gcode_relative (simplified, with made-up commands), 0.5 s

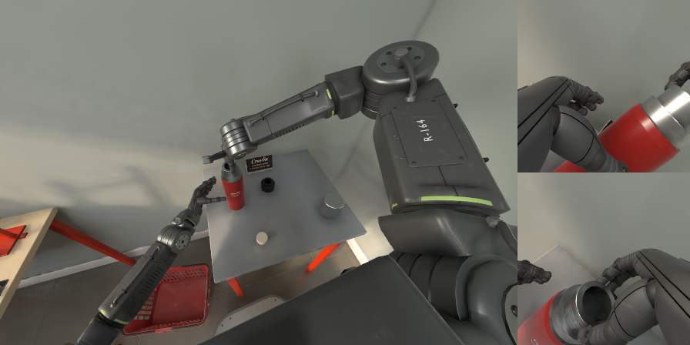R 524 -78 233, 1 2 -100, 100 0 1, 48, tips 13 8 105, 20 70 105, 5 69 105, -9 36 47, -18 35 43. L 515 -19 144, 17 -99 -1, -99 -17 0, 81, tips 13 10 103, 18 -89 104, 3 -90 105, -11 -90 102, -24 -88 86. Base. Camera 127 -28 643, 62 -23 -75, -35 -94 0

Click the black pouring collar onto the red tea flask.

T1 G91 G1 X6.9 Y-34.5 Z24.9 A-0.3 B0.1 C0.2 S61.0
T1 M100 (thumb) -0.1 -6.0 0.0
T1 M100 (index) 0.2 6.0 0.0
T1 M100 (middle) 0.0 6.9 0.1
T1 M100 (ring) 0.3 0.1 2.5
T1 M100 (little) -0.4 -0.5 2.5
